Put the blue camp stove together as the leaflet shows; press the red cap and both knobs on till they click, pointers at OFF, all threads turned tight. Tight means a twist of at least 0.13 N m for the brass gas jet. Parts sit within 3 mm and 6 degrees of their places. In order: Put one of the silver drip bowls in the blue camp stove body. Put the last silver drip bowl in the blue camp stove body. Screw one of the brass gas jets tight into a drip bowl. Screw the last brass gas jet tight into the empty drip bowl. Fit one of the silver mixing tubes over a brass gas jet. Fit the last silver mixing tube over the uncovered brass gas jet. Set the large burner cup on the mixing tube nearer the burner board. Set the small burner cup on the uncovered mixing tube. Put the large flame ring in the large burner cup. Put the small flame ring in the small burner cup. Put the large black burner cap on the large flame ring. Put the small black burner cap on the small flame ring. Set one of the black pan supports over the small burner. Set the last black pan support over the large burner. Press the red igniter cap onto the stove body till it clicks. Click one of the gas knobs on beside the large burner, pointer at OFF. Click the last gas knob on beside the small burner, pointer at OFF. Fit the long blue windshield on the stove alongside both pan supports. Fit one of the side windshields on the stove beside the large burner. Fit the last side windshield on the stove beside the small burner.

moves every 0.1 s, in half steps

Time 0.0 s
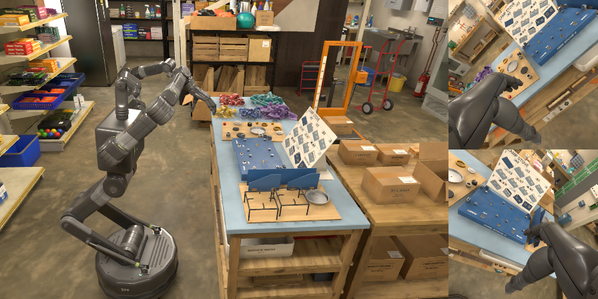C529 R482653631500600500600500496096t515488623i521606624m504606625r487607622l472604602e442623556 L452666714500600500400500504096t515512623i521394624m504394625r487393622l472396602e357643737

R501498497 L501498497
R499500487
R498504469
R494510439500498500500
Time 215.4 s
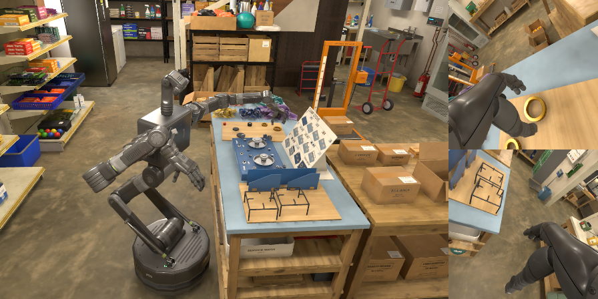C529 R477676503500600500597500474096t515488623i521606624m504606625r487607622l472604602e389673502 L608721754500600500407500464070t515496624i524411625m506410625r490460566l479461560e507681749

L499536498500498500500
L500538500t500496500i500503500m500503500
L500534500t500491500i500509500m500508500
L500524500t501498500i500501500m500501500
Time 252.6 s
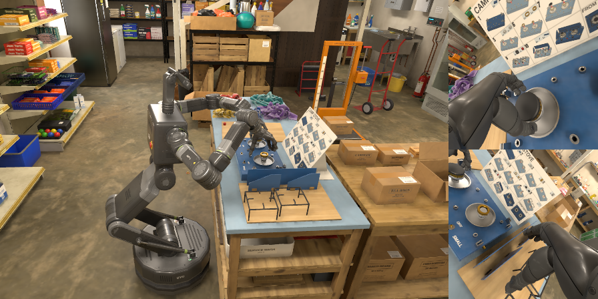C529 R556676574500600500587500549096t515488623i521606624m504606625r487607622l472604602e494673513 L563708673500600500407500464067t515494625i524412625m506413625r490460563l478461556e493675727

Ll501501503
Lr500500502
L497488502
L497474502i500502500m500501500l500499501
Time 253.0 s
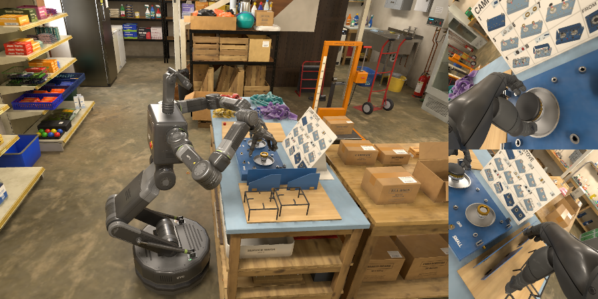C529 R556676574500600500587500549096t515488623i521606624m504606625r487607622l472604602e494673513 L563707673500600500407500464067t515494625i523412625m506413625r490460566l479462559e493674727

L494464513500502500500t500499500i500501500m500501500
L485464530500506500500t501495500i500503500m500503500r500500499l500499500
L473478560500514500500t500498500i500503500r499500500
L461498591500522500500t500498500
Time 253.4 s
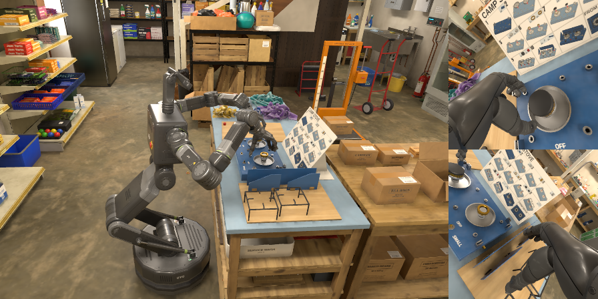C529 R556676574500600501587500549096t515488623i521606624m504606625r487607622l472604602e494673513 L560701680500600500405500470061t515492625i523416625m506415625r490460566l479461559e490672732

L454518614498530501500t500491499i500506500m500505499r500500498l500500499e423526609
L449526621498536501500t500498500i500502500m500502500r501500500l500500501e409530608
L449526621500540500500t500492499i500504500m500504499r500500498l500500499e399532600
L448526620500544500500t500504500i500497500m500498500r500500501l500500501e393532590
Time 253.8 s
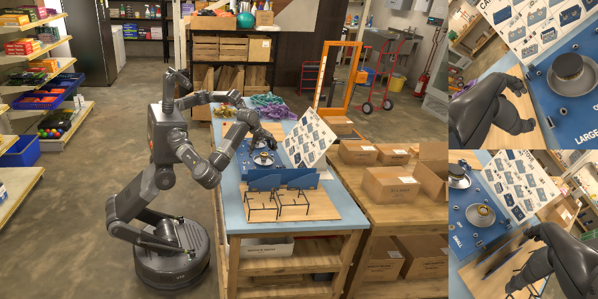C529 R556676574500600500587500549096t515488623i521606624m504606625r487607622l472604602e494673513 L551707704500600500400500494051t515486624i523420625m506419625r490460565l478461559e473678753

L448526620500544500500e392528576
L449526621500542500500
L449526621500540500500
L449528621500538500500
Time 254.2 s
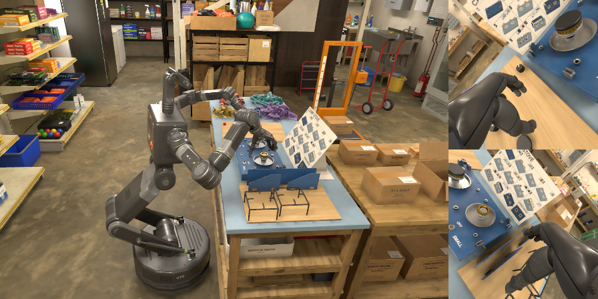C529 R556676574500600501587500549096t515488623i521606624m504606625r487607622l472604602e494673513 L541712727500600500403500523059t515490624i523416625m506416625r490460566l478461560e452683766

L450530616500534500500
L457534603500528500500
L469534577500520500500
L480532545500512500500
